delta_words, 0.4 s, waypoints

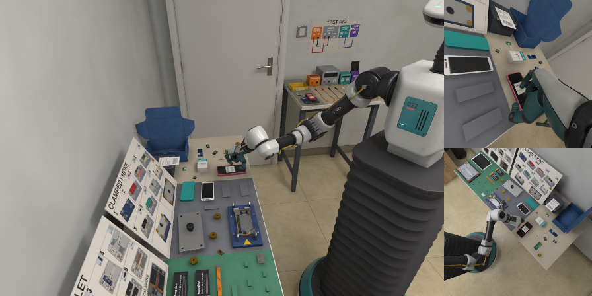R 30 760 1011, 0 100 -1, -72 1 69, 24, tips 16 20 106, 16 74 107, 6 44 73, -10 40 64, -21 39 58. Base. Camera 839, -2 54 84, 100 4 0

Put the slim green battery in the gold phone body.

R left 9 down 16 away 147 cw 26 open 4t500497501i500502500m500500502r500500502l500500501 B500500500
